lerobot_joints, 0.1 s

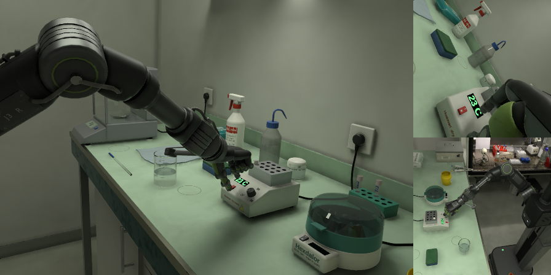R joints 135 27 17 90 -111 0 60, 647 -139 87, 34 -3 -94, 84 46 29, 23, tips 16 24 113, 17 76 113, 6 50 71, -12 46 63, -26 44 58. Torso joints 777. Camera 148 -805 414, 51 82 -26, 86 -52 5
{"j1.pos": 135.3, "j2.pos": 26.7, "j3.pos": 16.9, "j4.pos": 89.6, "j5.pos": -111.0, "j6.pos": -0.3, "j7.pos": 59.8, "grip.pos": 28, "thumb_x.pos": 16.2, "thumb_y.pos": 23.8, "thumb_z.pos": 113.1, "index_x.pos": 17.3, "index_y.pos": 76.1, "index_z.pos": 113.3, "middle_x.pos": 5.9, "middle_y.pos": 49.9, "middle_z.pos": 70.5, "ring_x.pos": -12.2, "ring_y.pos": 46.0, "ring_z.pos": 63.3, "little_x.pos": -26.1, "little_y.pos": 44.0, "little_z.pos": 58.4, "t1.pos": 776.7}

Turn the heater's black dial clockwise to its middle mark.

{"j1.pos": 135.9, "j2.pos": 19.6, "j3.pos": 7.3, "j4.pos": 85.1, "j5.pos": -111.9, "j6.pos": 14.1, "j7.pos": 60.3, "grip.pos": 28, "thumb_x.pos": 16.3, "thumb_y.pos": 23.9, "thumb_z.pos": 113.2, "index_x.pos": 17.0, "index_y.pos": 77.0, "index_z.pos": 113.3, "middle_x.pos": 5.8, "middle_y.pos": 49.9, "middle_z.pos": 70.5, "ring_x.pos": -12.2, "ring_y.pos": 46.5, "ring_z.pos": 62.6, "little_x.pos": -26.1, "little_y.pos": 44.0, "little_z.pos": 58.5, "t1.pos": 776.7}
